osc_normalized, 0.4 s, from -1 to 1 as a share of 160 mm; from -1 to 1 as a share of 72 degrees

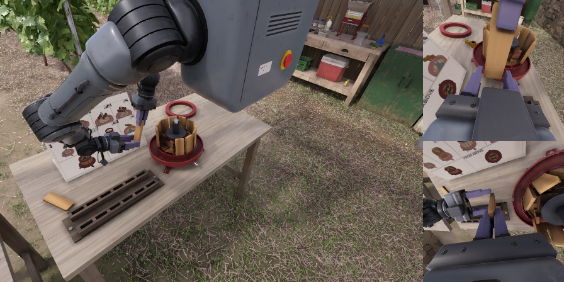R 434 71 1026, 1 32 -95, -8 -95 -32, 11. L 440 115 936, -8 -94 -34, -100 9 0, 49. Base. Camera -317 477 1610, 49 -60 -63, -73 -68 8

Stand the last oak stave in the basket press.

[0.000, 0.000, 0.000, 0.000, 0.000, 0.000, 1.00, 0.003, 0.027, 0.006, 0.004, -0.006, -0.001, -0.32, 0.000, 0.000, 0.000]
